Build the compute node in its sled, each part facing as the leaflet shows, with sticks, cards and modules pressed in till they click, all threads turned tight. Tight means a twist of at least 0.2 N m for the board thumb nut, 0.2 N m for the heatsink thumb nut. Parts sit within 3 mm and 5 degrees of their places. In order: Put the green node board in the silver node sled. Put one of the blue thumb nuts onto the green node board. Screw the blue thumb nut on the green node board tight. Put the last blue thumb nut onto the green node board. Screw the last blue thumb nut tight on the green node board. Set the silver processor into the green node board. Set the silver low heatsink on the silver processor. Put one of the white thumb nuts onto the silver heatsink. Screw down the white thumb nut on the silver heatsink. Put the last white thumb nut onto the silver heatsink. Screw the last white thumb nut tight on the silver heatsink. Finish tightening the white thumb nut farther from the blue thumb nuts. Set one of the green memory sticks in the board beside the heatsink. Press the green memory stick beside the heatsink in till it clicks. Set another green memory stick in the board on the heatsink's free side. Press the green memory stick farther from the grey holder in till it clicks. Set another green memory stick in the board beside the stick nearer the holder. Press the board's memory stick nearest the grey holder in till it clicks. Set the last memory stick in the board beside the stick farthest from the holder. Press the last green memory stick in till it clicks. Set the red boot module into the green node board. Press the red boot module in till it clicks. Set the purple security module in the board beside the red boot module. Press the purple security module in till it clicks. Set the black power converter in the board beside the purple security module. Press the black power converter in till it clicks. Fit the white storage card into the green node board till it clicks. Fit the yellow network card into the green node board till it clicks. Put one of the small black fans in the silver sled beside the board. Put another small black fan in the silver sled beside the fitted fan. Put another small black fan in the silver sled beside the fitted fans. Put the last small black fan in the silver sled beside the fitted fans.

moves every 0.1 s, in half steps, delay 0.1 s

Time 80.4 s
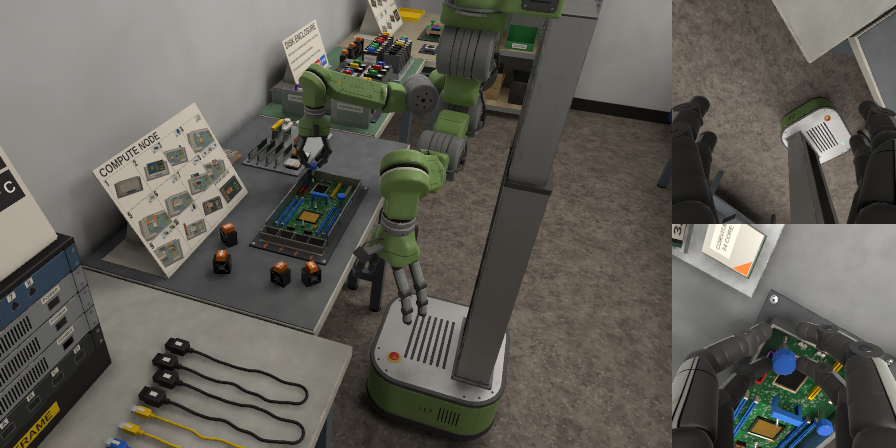C535 R489693615499600500598501519020t518482647i518518646m482519647r482481647e566640626 L531667444500600500442500581126t518574647i518426647m482426647r482574647e561629510

R502516500m500491497
R502516500
R502514500r500510497
hold
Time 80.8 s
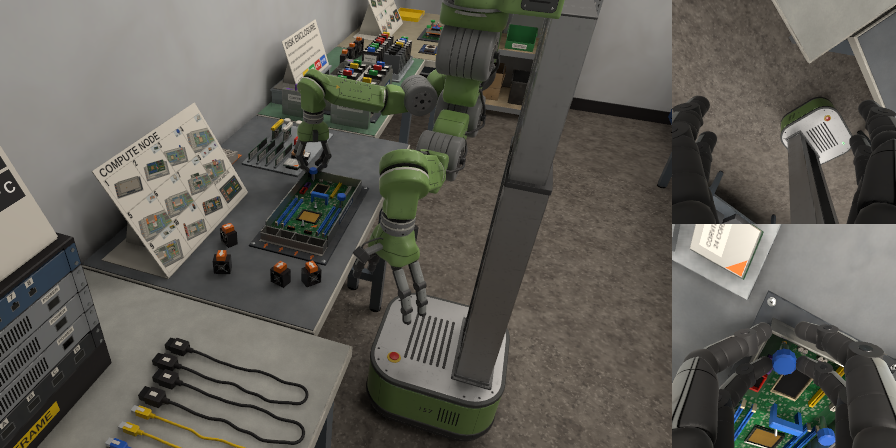C535 R489697615500600500598500519020t518482647i518518646m482519647r482481647e565641626 L531667444500600500442500582126t518574647i518426647m482426647r482574647e561629510

R504502501m500491496
Rr500510496
hold
Rt500497500i500503500m500493497r500507496
Rt500494500i500506500m500497497r500504497
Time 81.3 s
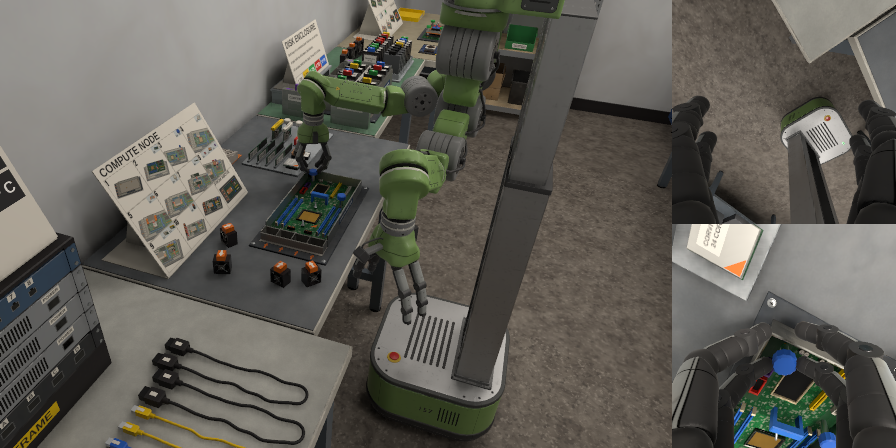C535 R489697615500600500598500519020t518482647i518518646m482519646r482481647e566641626 L531667444500600500442500581126t518574647i518426647m482426647r482574647e561629510

Rr500503497
Rm500499498r500503498
R502496500502500500500m500499499r500502498
R504494493506500499500m500500499r500502499
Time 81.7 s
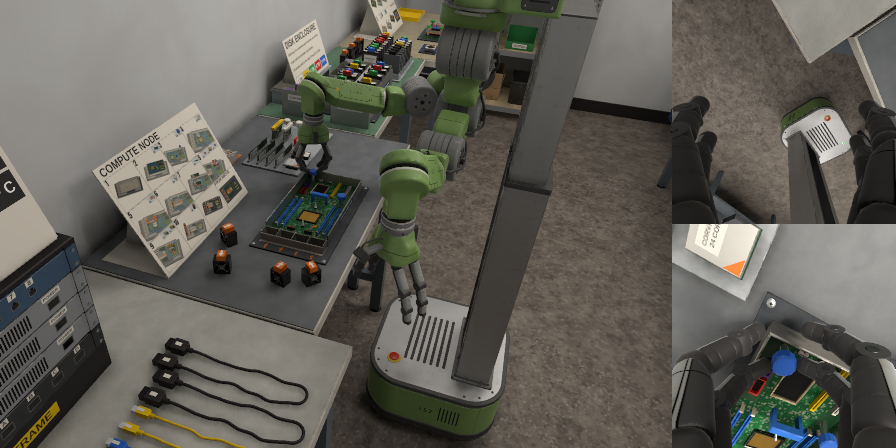C535 R489698615500600500598500519031t518476647i518523646m482519645r482480645e566641626 L531667444500600500442500581126t518574647i518426647m482426647r482574647e561629510

R505492485508500500500m500501500r500501499
R506494479510500500500m500501501r500500501
R506498479513492498500t500503500i500498500m500501502
R505498487507452495500t500505500i500492500m500499502r500501502
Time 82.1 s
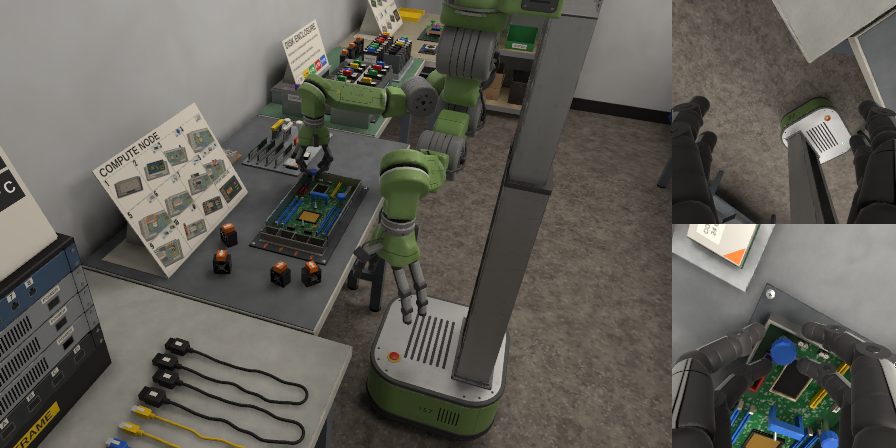C535 R490697612500600507598498519031t518476647i518523646m482520645r482480645e565640624 L531667444500600500442500581126t518574647i518426647m482426647r482574647e561629510

R501498496502408492500t500505500i500494500m500497501r500502501
R502500500500388492500t500505500m500496500r500503501
R504500501498384489500t500505500i500496500m500495500r500504500
R504498503498384489500t500502500i500499500m500498500r500502500
